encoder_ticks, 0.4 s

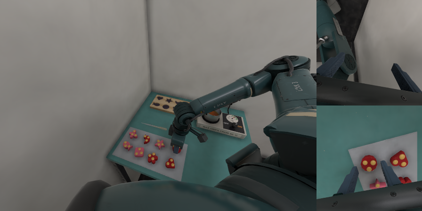R joints 94 61 -124 131 -109 67 31, 306 -238 844, -1 0 -100, -67 74 0, 53. L joints -55 -2 15 82 -66 19 -155, 42 291 546, 58 -4 -81, 51 79 33, 110. Torso joints 404. Base. Head -27 43. Camera 103 -37 1338, 66 -33 -68, -45 -89 0
3113,2747,641,3542,804,2807,2404,53,1426,2023,2223,2983,1295,2266,287,110,404,0,0,2048,1745,2532

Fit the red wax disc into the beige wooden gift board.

3072,2728,632,3516,765,2779,2412,53,1427,2023,2223,2983,1295,2266,287,110,404,0,0,2048,1746,2531
